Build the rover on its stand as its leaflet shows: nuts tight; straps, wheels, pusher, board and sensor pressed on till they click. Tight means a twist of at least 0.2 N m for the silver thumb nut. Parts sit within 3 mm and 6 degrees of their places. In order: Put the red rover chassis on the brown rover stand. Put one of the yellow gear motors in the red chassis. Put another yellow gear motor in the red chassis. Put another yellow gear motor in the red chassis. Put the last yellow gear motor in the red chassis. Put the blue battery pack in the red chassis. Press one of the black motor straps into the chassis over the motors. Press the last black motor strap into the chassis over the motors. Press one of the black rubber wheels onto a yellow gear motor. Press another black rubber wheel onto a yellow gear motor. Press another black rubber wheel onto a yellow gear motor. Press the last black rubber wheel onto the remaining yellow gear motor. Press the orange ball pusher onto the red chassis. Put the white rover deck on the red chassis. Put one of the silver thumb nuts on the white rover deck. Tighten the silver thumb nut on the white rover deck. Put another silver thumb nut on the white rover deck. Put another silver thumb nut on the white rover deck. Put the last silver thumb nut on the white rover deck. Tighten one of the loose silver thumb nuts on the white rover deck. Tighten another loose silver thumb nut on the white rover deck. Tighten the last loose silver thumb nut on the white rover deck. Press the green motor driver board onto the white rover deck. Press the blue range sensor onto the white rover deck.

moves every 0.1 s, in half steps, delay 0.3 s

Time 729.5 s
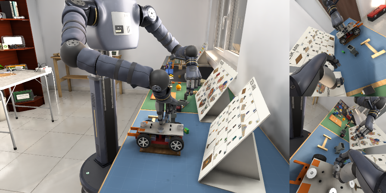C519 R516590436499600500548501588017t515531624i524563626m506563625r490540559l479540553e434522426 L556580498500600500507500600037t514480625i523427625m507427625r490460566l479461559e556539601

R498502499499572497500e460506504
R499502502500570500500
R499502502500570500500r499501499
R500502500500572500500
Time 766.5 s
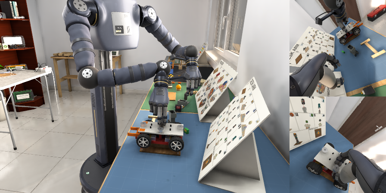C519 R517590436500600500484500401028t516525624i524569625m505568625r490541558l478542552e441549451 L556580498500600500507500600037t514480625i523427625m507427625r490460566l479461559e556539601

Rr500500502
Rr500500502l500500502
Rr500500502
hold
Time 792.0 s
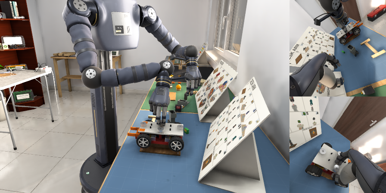C519 R517590436500600500471500404035t515522624i524572625m506572625r490540560l478540554e444549454 L556580498500600500507500600037t514480625i523427625m507427625r490460566l479461559e556539601

Rr500500502
Rr500500502
Rr500500502
Rr500500502
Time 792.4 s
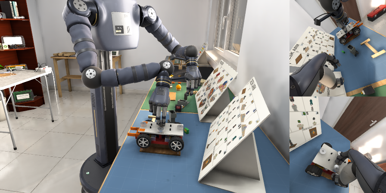C519 R517590436500600500471500404036t515521624i524573625m506573625r490540563l479539559e444549454 L556580498500600500507500600037t514480625i523427625m507427625r490460566l479461559e556539601

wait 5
Rt500507500i500492500m500492500
Rt500511500i500489500m500489500
Rt500502500i500499500m500499500
Rt501513497i499494498m500495498r500501498l500500498
Rt503523492i498489496m500489495r500500497
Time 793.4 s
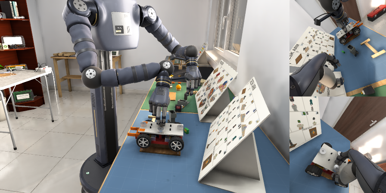C519 R517590436500600500471500404029t515524624i524569625m506569625r490540566l479539559e444549454 L556580498500600500507500600037t514480625i523427625m507427625r490460566l479461559e556539601

Rt504530488i498484495m500484494r500500497l501500497
Rt503528489r500500497
Rt503529488i498487496r500500497l501501498
Rr500500497l500500498
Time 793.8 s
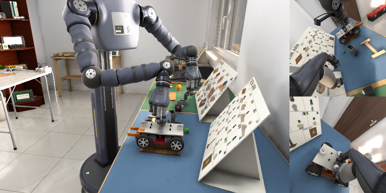C519 R517590436500600500471500404017t515532623i523563624m506564624r490540564l479539558e444549454 L556580498500600500507500600037t514480625i523427625m507427625r490460566l479461559e556539601

Rt503527489i498488496r500500497l500500498
Rt503524490i498489496m499488495r500500497l500500498
Rt502522492i499490497m499489496l500501498
Rt502520492i499491497m499490496r500501498l500501498
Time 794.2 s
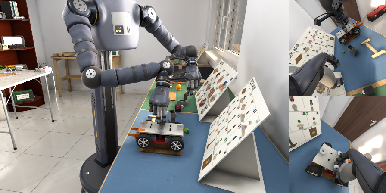C519 R517590436500600500471500404016t515532623i523563625m506564624r490540561l479540555e444549454 L556580498500600500507500600037t514480625i523427625m507427625r490460566l479461559e556539601

Rt502519493i499492497m500491496
Rt502518494i498492498m500492497l500501499
Ri498493498r499501499l500501499
hold
Rr499501499
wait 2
Rt501509498i500496499m500496499
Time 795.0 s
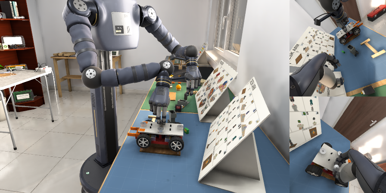C519 R517590436500600500471500404018t515530624i524563625m506564625r490542556l478542551e444549454 L556580498500600500507500600037t514480625i523427625m507427625r490460566l479461559e556539601

Rt500501500i500499500m500499500
Rt500499500i500502500m500501500
Rt500498500i500503500m500503500
Rt500497500i500504500m500504500
Rt500493500i500507500m500507500r500500502l500499501
Rt500493500i500506500r501497503l500499504
Ri500505500r500499506l500499503
Rr500499504l501499505
Rr500499503l501499504
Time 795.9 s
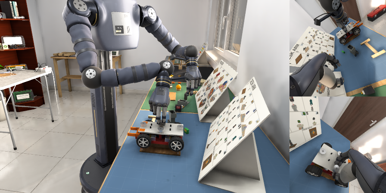C519 R517590436500600500471500404027t515526624i524568625m506569625r490542557l478541551e444549454 L556580498500600500507500600037t514480625i523427625m507427625r490460566l479461559e556540601

Rr500500502l501499504
Rr500500502l500500502
Rr500500502
Rr500500502l500500501
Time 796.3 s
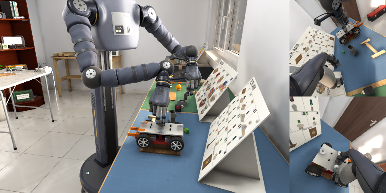C519 R517590436500600500471500404036t515521624i524573625m506572625r490539563l479539558e444549454 L556580498500600500507500600037t514480625i523427625m507427625r490460566l479461559e556539601

hold
Rr500501501
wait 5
Rt500508500i500493500m500492500
R499500502t500511500i500489500m500489500
Rt500505500i500495500m501496500
Rt501508498i500497499m500497499r500500499l500500499
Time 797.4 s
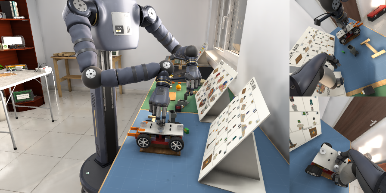C519 R517590436500600500471500404036t515521624i524572625m506572625r490540566l479539560e444549454 L556580498500600500507500600037t514480625i523427625m507427625r490460566l479461559e556539601

Rt502517495i499494498m500493497r500500497l500500497
Rt503528489i498488496m499487494l501500497
Rt503528488i498487496m499486494r500500497
Rt502522492i498489497m500488495r500500497l501501498
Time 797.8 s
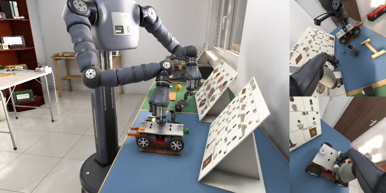C519 R517590436500600500471500404021t515530624i524565625m506565625r490540566l478539559e444549454 L556580498500600500507500600037t514480625i523427625m507427625r490460566l479461559e556539601

Rt502518494i499490497m500490496l501501498
Rt502517494i499491497r500500497l500500498
Rt501516495i499492498m500491497l500500498
Rt501515495i499493498m500492497r500501497l500500498
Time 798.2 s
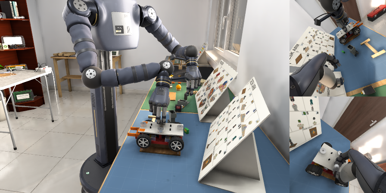C519 R517590436500600500471500404016t515533623i523564625m505564624r490540562l479540556e444550454 L556580498500600500507500600037t514480625i523427625m507427625r490460566l479461559e556539601

Rt501514496m500493498l500501498
Rt501514496i499494499r500501498l500501498
Rt501513496
Rr499501499l500501499
Rt501512496i499495498m500494498l500501499
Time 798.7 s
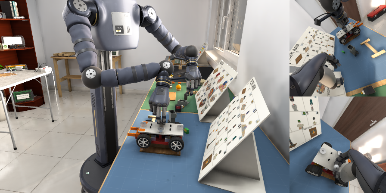C519 R517590436500600500471500404017t515532624i524563625m506564625r490541558l479541553e444550454 L556580498500600500507500600037t514480625i523427625m507427625r490460566l479461559e556539601

Rr500501499
Rt500506498i499498499m500497499
Rt500501500i500500501m500499500r500499500l500499501
Rt500499500i500501500m500501500r500499501
R500500500501502498500t500498500i500503500m500503500
Rt500497500i500504500m500504500
Rt500492500i500508500m500508500r500500502l501500501
Ri500506500m500506500r500499504l500500503
Rl500499503
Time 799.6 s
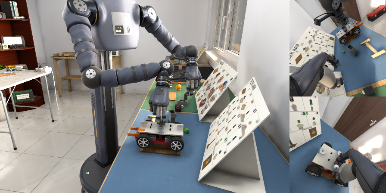C519 R517590436500600500470500404022t515529624i524566625m506566625r490541557l478541552e444550454 L556580498500600500507500600037t514480625i523427625m507427625r490460566l479461559e556539601

Rr500500506
Rr500500504l500500502
Rr500501503l501500502
Rr500500502
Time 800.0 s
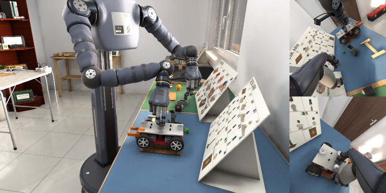C519 R517590436501600500470501404036t515522624i524572625m506573625r490540561l478540555e444550454 L556580498500600500507500600037t514480625i523427625m507427625r490460566l479461559e556539601

Rl500500502
Rl500500502
hold
Rl501499502
Rt500507500i500492500m500492500
R498500499t500502500i500499500m500498500
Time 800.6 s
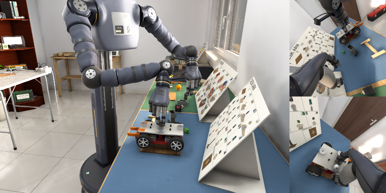C519 R517590436501600500470501404036t515521624i524572625m506573625r490540566l478540558e444550454 L556580498500600500507500600037t514480625i523427625m507427625r490460566l479461559e556539601

R498502499497500501500t501513498i499494499m500494498r500500498l500500498
Rt500503500i500495500m500495500r499500500l500500499
R500500500500500500500i500496500m500496500r500500501l500500501
Rt500495501i501497501m500497501r500500501l500500501
R500500500t500504499i500498499m500498499
